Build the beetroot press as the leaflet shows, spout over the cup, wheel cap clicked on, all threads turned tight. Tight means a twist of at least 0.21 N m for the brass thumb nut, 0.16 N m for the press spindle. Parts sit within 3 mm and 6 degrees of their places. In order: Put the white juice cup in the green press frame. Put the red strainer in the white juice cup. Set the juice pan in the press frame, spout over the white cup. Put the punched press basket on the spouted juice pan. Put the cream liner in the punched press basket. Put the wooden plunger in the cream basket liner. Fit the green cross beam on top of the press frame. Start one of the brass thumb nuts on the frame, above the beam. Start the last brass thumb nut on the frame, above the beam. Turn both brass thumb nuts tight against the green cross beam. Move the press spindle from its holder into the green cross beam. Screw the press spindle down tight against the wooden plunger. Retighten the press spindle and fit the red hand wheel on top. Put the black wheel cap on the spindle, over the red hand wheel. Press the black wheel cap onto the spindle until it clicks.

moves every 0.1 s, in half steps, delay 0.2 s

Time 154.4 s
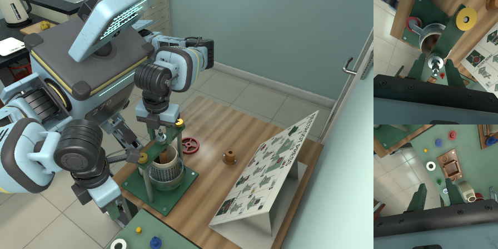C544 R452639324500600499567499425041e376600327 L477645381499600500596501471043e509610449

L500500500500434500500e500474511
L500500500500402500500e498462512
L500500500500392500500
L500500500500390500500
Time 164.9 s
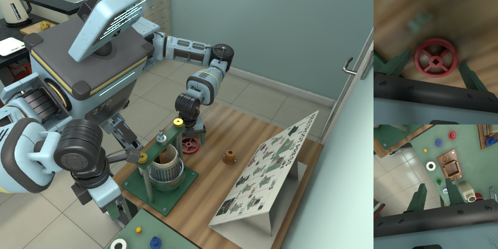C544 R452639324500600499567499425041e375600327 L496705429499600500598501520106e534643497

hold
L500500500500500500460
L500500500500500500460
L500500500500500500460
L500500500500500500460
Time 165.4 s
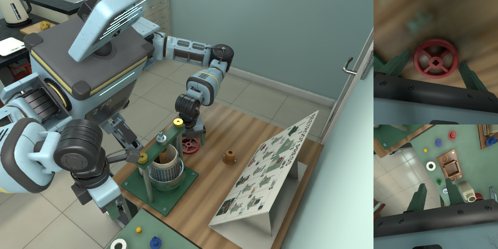C544 R452639324500600499567499425041e375600327 L496705429499600499598501520089e533643497

L500496500500498500490
L502474501500496500490
L504446500500490500490
L515418495500472500500
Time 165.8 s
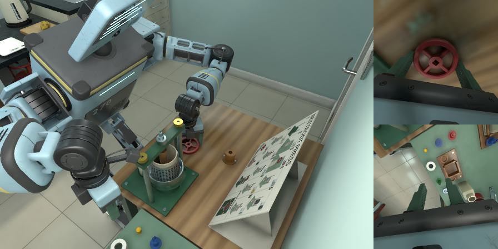C544 R452639324500600499567499425041e375600327 L496704429499600500598501521088e534642497

L527396491500456500500
L534386483500444500500e504436500
L536388478500436500500e500434489
L533388470502430501500e496438481
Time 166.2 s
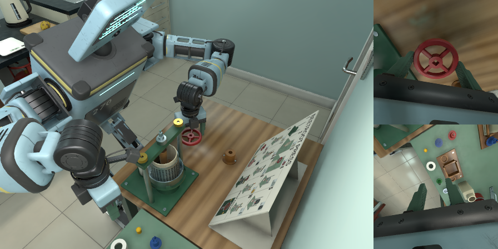C544 R452639324500600499567499425041e375600327 L502682427499600499586501550088e535631497

L530390462502428501500e492438471
Re502500501 L522392453501428498500e486436458
L514394446501430498500e478430451
L502398439500434500500e467414447
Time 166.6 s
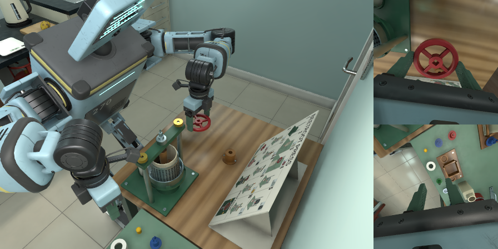C544 R452640324500600499567499425041e375600327 L509658418499600500548501588088e533617490

L491404430500442500500e458420437
L474414423498456499500e451438426
L456426419498470499500e444450418
L437442420e436460415
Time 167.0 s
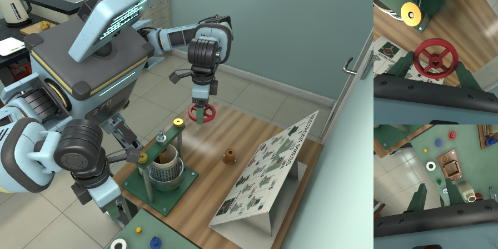C544 R452639324500600499567499425041e375600327 L508638405499600500509500600088e524600476

L422460425501496498500e431470418
L407482434e436482428
L405498446e443490442
L421508465
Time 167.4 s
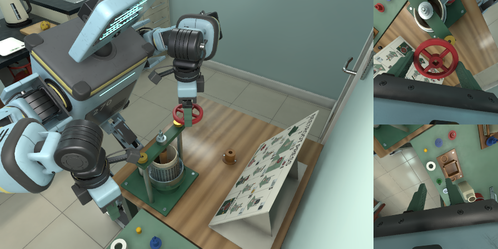C544 R452639324500600499567499425041e375600327 L493627388500600500499500600088e509593458

L444512483
L472508494
hold
hold
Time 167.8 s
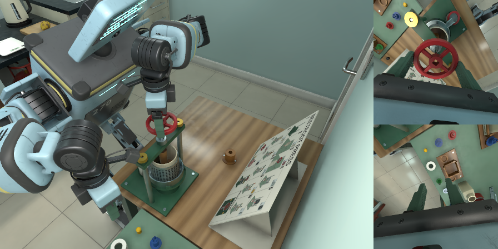C544 R452639324500600499567499425041e375600327 L477629381500600500499500600088e503593452

L502512501
L502526501500498500500
L502528501
L500524500
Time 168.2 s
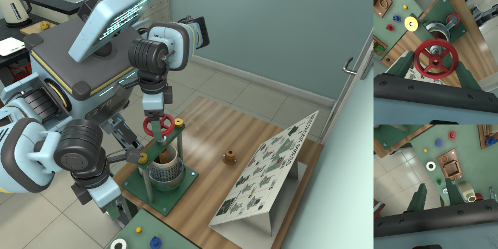C544 R452639324501600499567499425041e375600327 L477631382500600500499500600088e504595452

L500522500
L500520500
L500512500
hold
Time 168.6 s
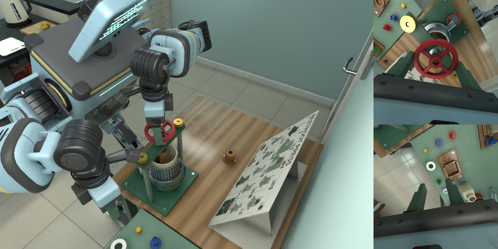C544 R452639324501600499567499425041e375600327 L477636381500600499498501600088e505597452

hold
L500498500
L500488500
L500486500e495488502
hold
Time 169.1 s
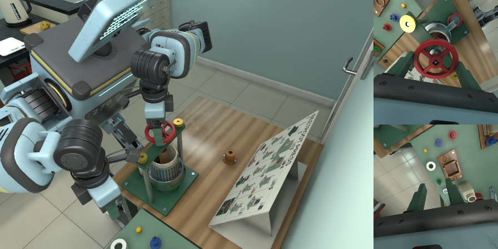C544 R452640324500600499567499425041e375600327 L477636381500600500498500600088e505597451

hold
hold
L500504500500506500500
L500510500500512500500
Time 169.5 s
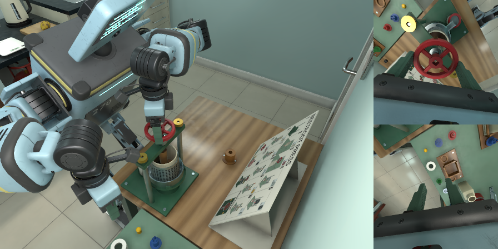C544 R452639324500600499567499425041e375600327 L477634381500600500498500600088e505596452

L500514500500510500500
L502512501
L502510501
hold
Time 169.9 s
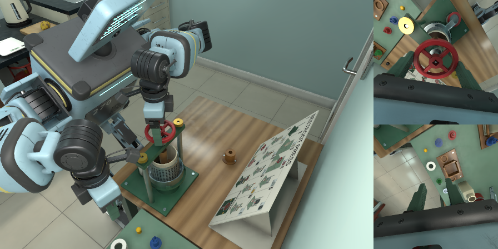C544 R452639324501600499567499425041e375600327 L477636381500600499504501600088e505597452

hold
L500498500
L500488500
L500486500
hold
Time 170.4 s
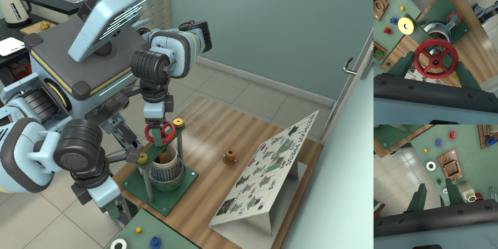C544 R452640324500600499567499425041e375600327 L477635381500600500505500600088e505597451

hold
hold
L500506500500488500500
L499510502500478500500
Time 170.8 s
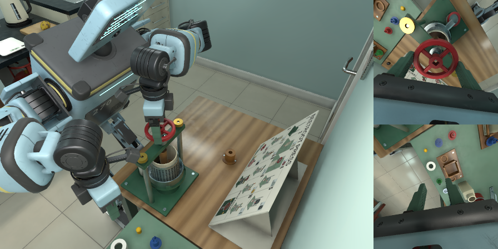C544 R452639324500600499567499425041e375600327 L477634381500600500503500600088e505596451

L500512500500480500500
L500514500500488500500
hold
hold
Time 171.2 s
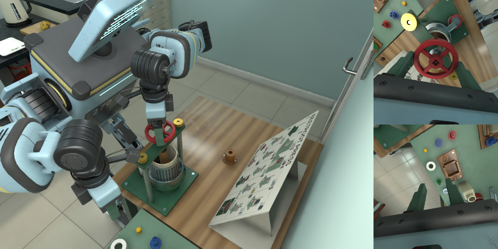C544 R452639324500600499567499425041e375600327 L477637382500600500491500600088e505597452

hold
L500506500e501500503
L500514500e503502503
Le503502503
hold
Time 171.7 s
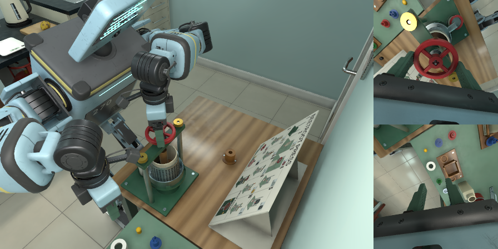C544 R452640324500600499567499425041e375600327 L477639382500600500491500600088e506598452

hold
R500500500500500500506 L500500500500456500500
L500498500500410500500e494484504
L500498500500396500500
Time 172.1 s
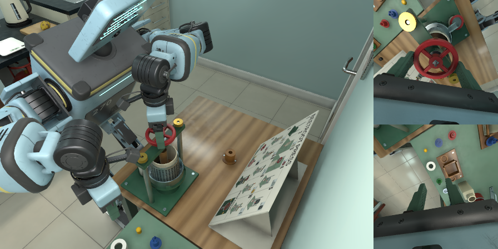C544 R452639324501600499567499425041e375600327 L477639382500600500487500599088e506597452

L500498500500394500500e493478508
L500498500500394500500
L500498500500394500500
R500502500 L500498500500394500500e491478507
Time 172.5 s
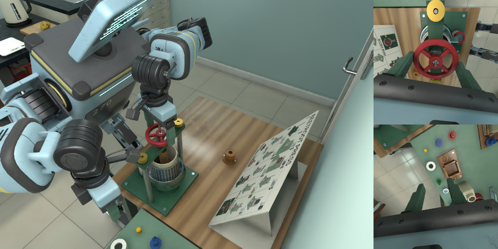C544 R452639324501600499567499425047e375600327 L477639382500600500415500552088e504593453

L500498500500396500500
L500498500500396500500e489478506
L502498501500396500500
L502498501500394500500e486476508
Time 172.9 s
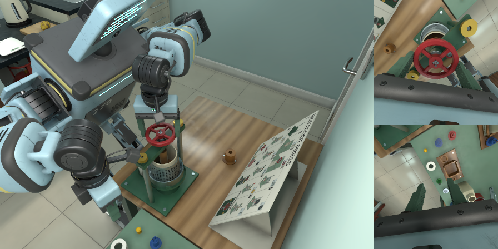C544 R452640324501600499567499425047e375600327 L477639382499600501401499485088e502588454

L502498501500394500500
L502498501500396500500e484474507
L502498501500396500500
L502498501500396500500e482474508
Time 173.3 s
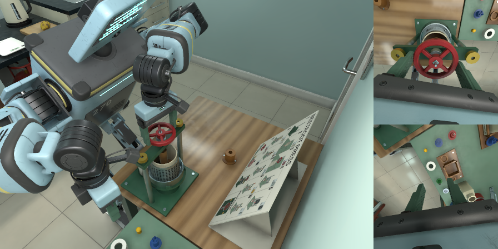C544 R452640324501600499567499425047e375600327 L477639381499600500442500418088e499583456

L502498501500400500500e490486505
L502498501501398498500
L502498501501396498500
L502498501500396500500
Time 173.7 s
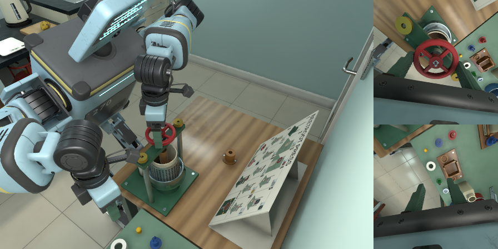C544 R452640324501600499567499425047e375600327 L477638381498600500526500403088e496580457

L502496501500400500500
L501476503500434500500
R501500503 L504452501e503498503
R508496523 L519444501501500498500e520516499
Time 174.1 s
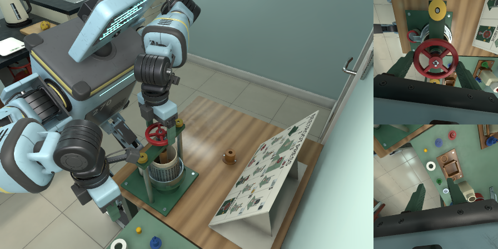C544 R452640324501600499567499425047e375600327 L477636381498600499581501441088e493576458

R519494546500496500500 L538452502500510500500e529526498
R530490574500490500500 L568462513500532500500
R538486596500486500500 L594472530500556500500
R545484607500482500500 L594484556500572500500
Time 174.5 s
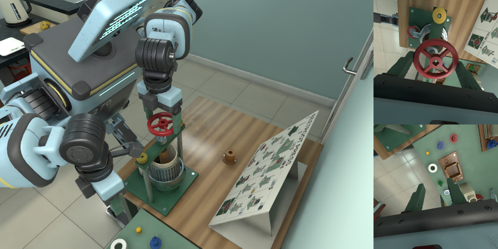C544 R456638333501600499569499428047e379598328 L486626382499600499574500433088e499580459

R548486610502480501500 L579496578500578500500
R548486610502482501500e566464528 L560502596501578498500e565508592
R546484608500484500500 L541508610501570498500e560508605
R547484606500488500500 L525510619502546501500e551510612
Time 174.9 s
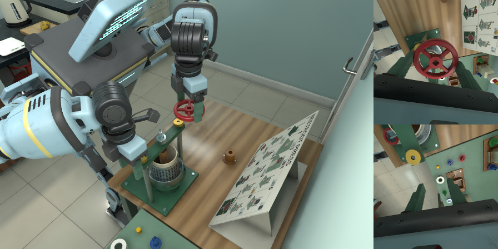C544 R465636354500600500578499437047e393591332 L503624395498600499534500406088e513583474

R549488602 L515514622502520501500e542512615
R542490580 L507514621e531512615
R529494554 L502514617e521516613
R515496527 L505510592e510516590
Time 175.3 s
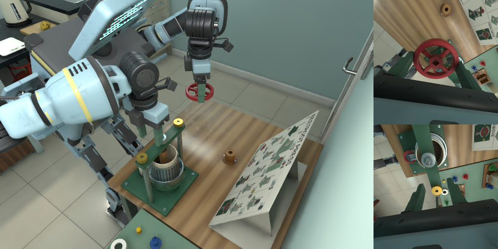C544 R475632377500600499582500442047e408584341 L508627422499600499505499400088e523586500

L508504563
R501500498 L505502532
L501500509
hold
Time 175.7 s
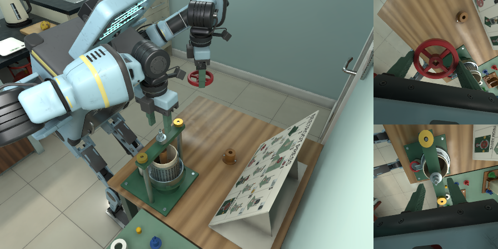C544 R478632382500600500582500442047e411583343 L509629440499600500505500400088e525589514

hold
R500518500
R500536500
R501546498
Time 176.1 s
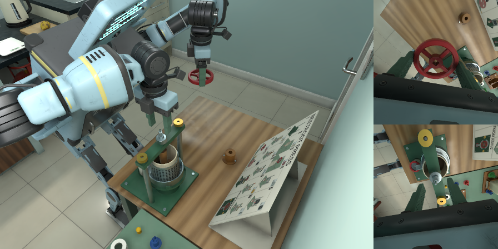C544 R478633382500600500582499442047e411584343 L509629440499600500505500400088e525589514

R501546498
R498538499
R500526500
R500512500
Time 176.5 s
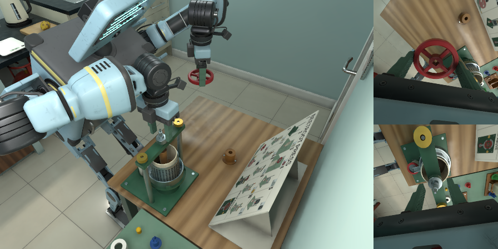C544 R478643382500600500582500442047e412588341 L509629440499600500505500400088e525589514

hold
hold
R500498500500500500460
R500498500500500500460
R500500500500500500460
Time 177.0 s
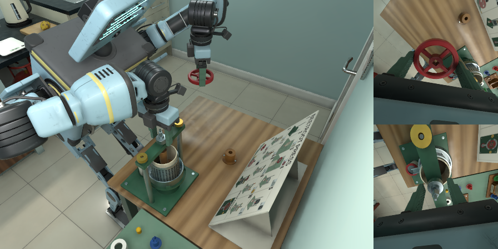C544 R478644382500600500582500442047e412588340 L509629440499600500505500400088e525589514

R500500500500500500467
R500500500500492500500
R500500500500454500500
R499500502500412500500
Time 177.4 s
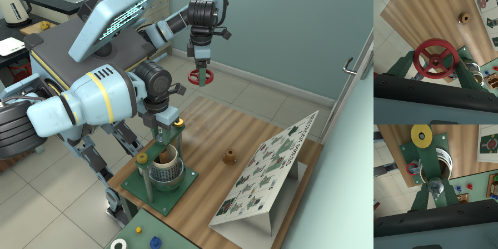C544 R478644382500600500583500444031e412589340 L509629440499600500505500400088e525589514

R499500502500394500500
R499500502500392500500e505520491
R497500501500392500500
R497500501500392500500
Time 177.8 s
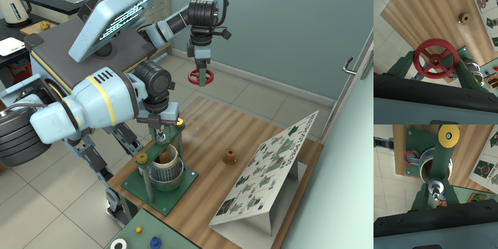C544 R478644382500600500600500504031e414593338 L509629440499600500505500400088e525589514

R497500501500392500500
R497500501500390500500
R498500499500390500500e506518496
R498500499500392500500
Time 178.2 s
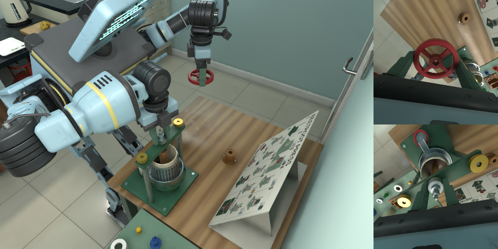C544 R478644382501600501565499576031e415599336 L509629440499600500505500400088e525589514

R498500499500392500500
R498500499499390502500
R498500499497390501500
R498500499498392499500e507516498
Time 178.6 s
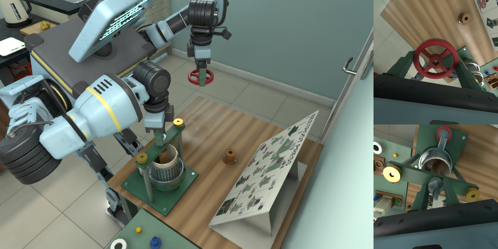C544 R478644382500600501488499599031e417604335 L509629440499600500505500400088e525589514

R498500499498392499500
R499500497498392499500
R499500497497390501500
R501500498497392501500e508512501
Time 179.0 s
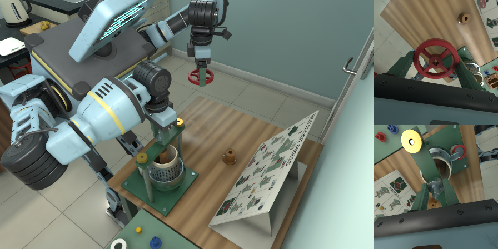C544 R478644382500600501413499550031e419608335 L509629440499600500505500400088e525589514

R501500498500394500500 L500500500
R501500498500396500500e502502501
R501500498500396500500e497490501
R500500500498396499500
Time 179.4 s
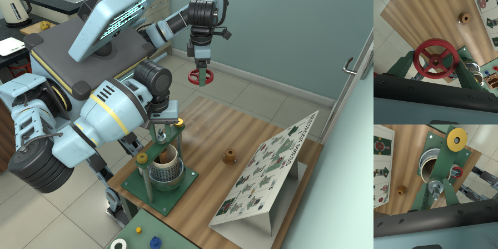C544 R478643382499600501404500471031e420610335 L509629440499600500505500400088e525589514

R500500500498396499500e501494503
R500500500500396500500e496490500
R500500500499394502500
R502500501499392502500
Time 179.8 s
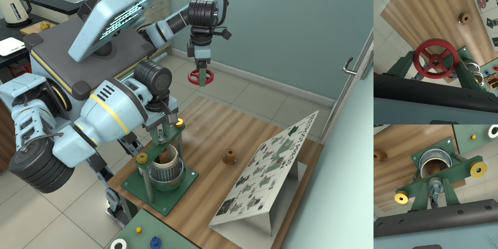C544 R478643382500600500453500412031e420609335 L509629440499600500505500400088e525589514

R502500501500392500500e506514500
R501500503498394499500
R499500502498424499500
R500500500500468500500
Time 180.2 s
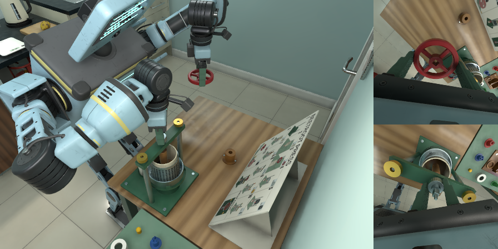C544 R478643382500600500532500405031e421612335 L509629440499600500505500400088e525589514

hold
hold
R502500501500500500512
hold
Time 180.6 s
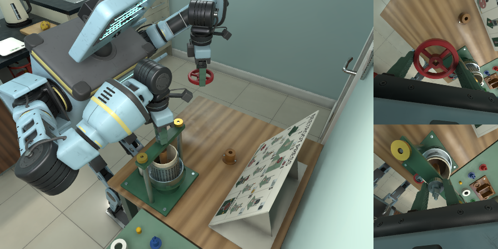C544 R478643382500600500545501411031e421613335 L509629440499600500505500400088e525589514

hold
hold
hold
R498500499500532500500e490482498
R498500499500578500500
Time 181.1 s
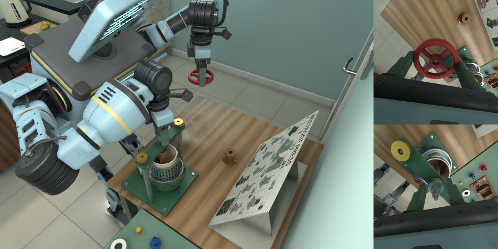C544 R478643382500600500545500411043e422613335 L509629440499600500505500400088e525589514

R500500500500602500500
R500500500500608500500e491478501
R500500500500608500500
R498500499500608500500
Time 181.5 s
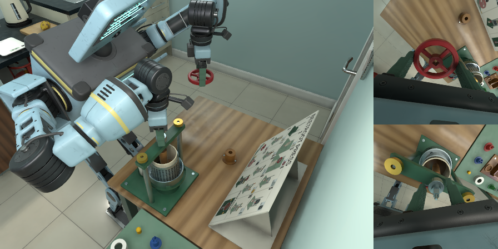C544 R478643382499600500488500401043e420608336 L509629440499600500505500400088e525589514

R498500499500610500500e489480500
R500498500501608498500
R500500500501608498500
R498502499500608500500e490480503
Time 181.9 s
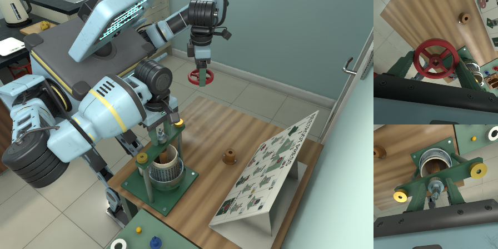C544 R478643382499600500419499442043e418604336 L509629440499600500505500400088e525588514

R500500500500608500500
R500498500500608500500
R500500500501610498500e490476505
R500500500501610498500
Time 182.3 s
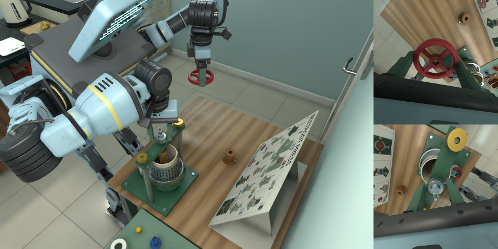C544 R478643382499600500405499530043e416600337 L509629440499600500505500400088e525589514

R497500501502608501500
R500500500502608501500e488472508
R500500500500608500500
R499498502498608499500
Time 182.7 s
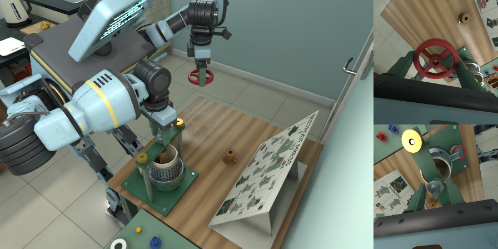C544 R478643382500600501458499591043e414594338 L509629440499600500505500400088e525589514

R499500502500608500500
R500500500501608498500e489472511
R501500498500608500500
R500498500500608500500
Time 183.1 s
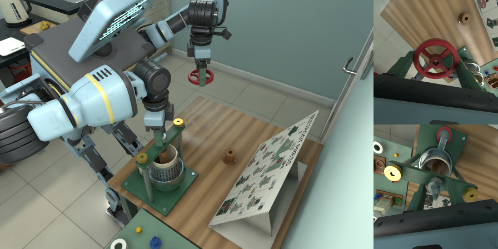C544 R478643382501600501538499592043e412588340 L509629440499600500505500400088e525589514

R502500501500608500500e492470516
R500500500500608500500
R500500500500610500500
R500500500500610500500
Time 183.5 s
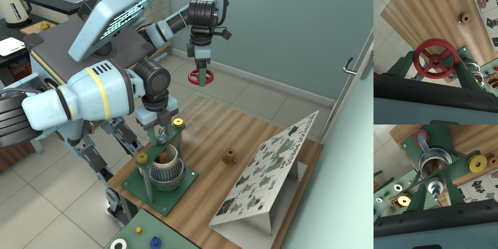C544 R478643382500600500590500544043e410582344 L509629440499600500505500400088e525588514

R500500500500608500500e491466524
R500498500500606500500
R500498500500576500500
R500500500501532498500
